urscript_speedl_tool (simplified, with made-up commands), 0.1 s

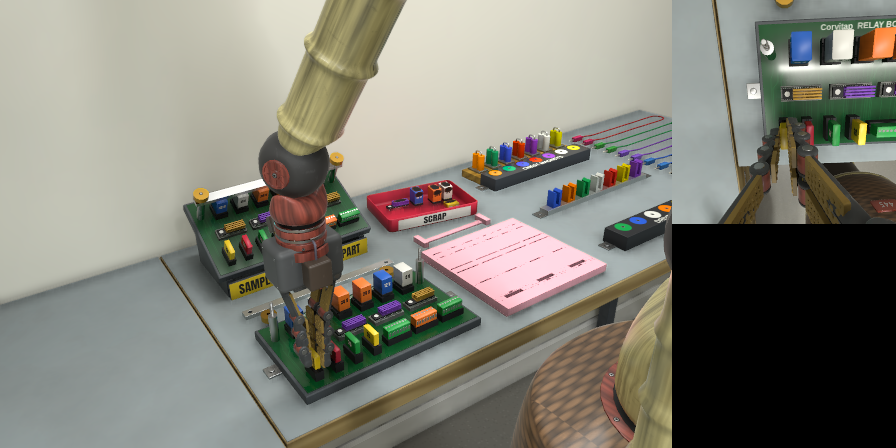R -64 530 654, 0 100 1, 86 0 51, 7. Base. Camera 589, -3 46 89, 100 6 0

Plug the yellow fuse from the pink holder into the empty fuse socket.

speedl(in_tool([-0.004, 0.006, 0.033, 0.00, 0.00, 0.00]), a=5)
rq_move(255)
set_base([0.000, 0.000, 0.00])
